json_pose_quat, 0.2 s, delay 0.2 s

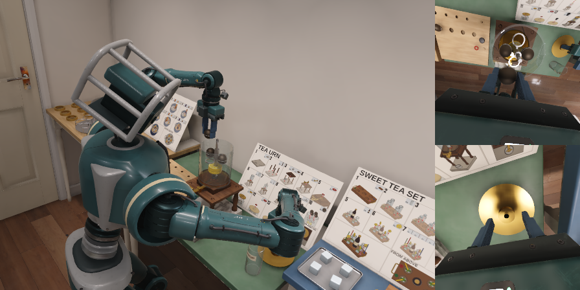R 524 -193 56, 1 0 -100, 21 -98 0, 60. L 391 147 388, 0 0 -100, 14 -99 0, 37. Base. Camera -192 -808 907, 49 74 -45, 85 -52 7
{"right": {"position": [0.524, -0.193, 0.056], "rotation": [0.002, 0.995, 0.104, 0.004], "gripper": 0.060}, "left": {"position": [0.391, 0.147, 0.388], "rotation": [0.002, -0.998, -0.069, -0.001], "gripper": 0.037}, "base": [0.000, 0.000, 0.000]}

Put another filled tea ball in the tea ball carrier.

{"left": {"position": [0.393, 0.123, 0.369], "rotation": [0.002, -0.994, -0.108, -0.002], "gripper": 0.035}}
